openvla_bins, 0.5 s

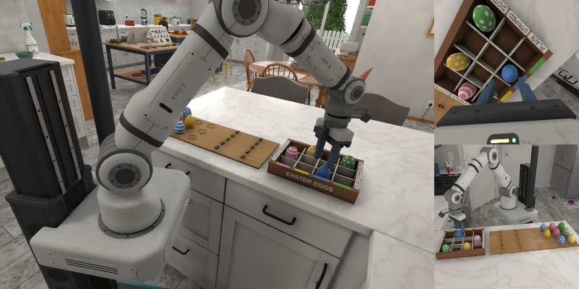R 331 47 757, -6 87 48, 23 48 -85, 50. Base. Camera 475, 6 -87 -48

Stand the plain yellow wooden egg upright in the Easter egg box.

59 96 171 128 128 128 116 128 128 128
